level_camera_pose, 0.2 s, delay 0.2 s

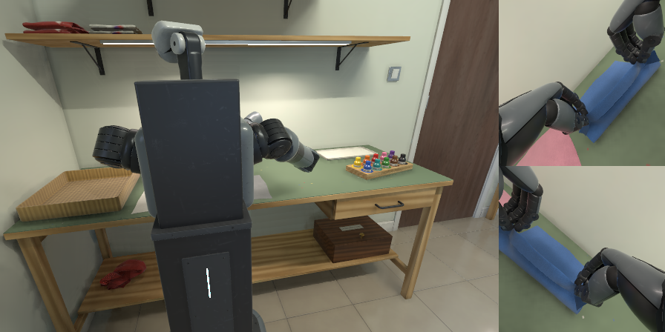R -27 414 1293, 0 100 -1, -26 1 97, 0, tips 17 38 123, 24 51 123, 6 47 125, -13 48 121. L -203 411 1259, 1 100 -1, -9 -1 -100, 0, tips 19 -46 123, 25 -60 123, 6 -50 125, -13 -51 121. Base. Camera 489, -1 36 93, 100 2 0
R493604573500600499474501597000t500500500i500500500m500500500r500500500 L449603565501600499491499400000t500500500i500500500m500500500r500500500 B500500500

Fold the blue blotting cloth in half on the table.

R491606584500600499474501597000t504528486i499487494m500490495 L448605575501600500491500400000t503472485i499511495m500512494
